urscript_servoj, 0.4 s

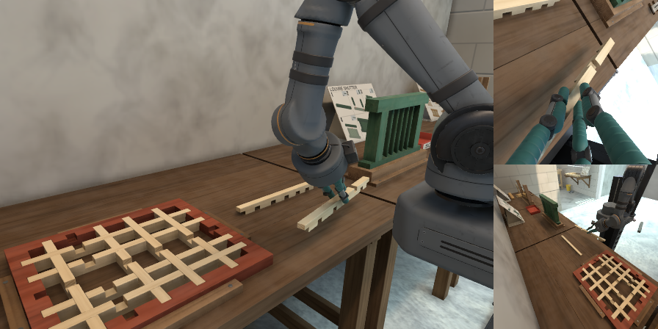R joints -89 71 32 138 122 -57 92, 343 22 90, 12 -72 -68, 12 -67 73, 21. Torso joints 715. Base. Camera -51 684 397, 70 -64 -31, -67 -74 1
servoj([-1.5460, 1.2353, 0.5668, 2.4112, 2.1322, -0.9979, 1.6127])
rq_move(213)
set_torso([0.715])
set_base([0.000, 0.000, 0.0000])

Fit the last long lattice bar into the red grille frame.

servoj([-1.6149, 1.2099, 0.5703, 2.3487, 1.8117, -0.9286, 1.4948])
rq_move(236)
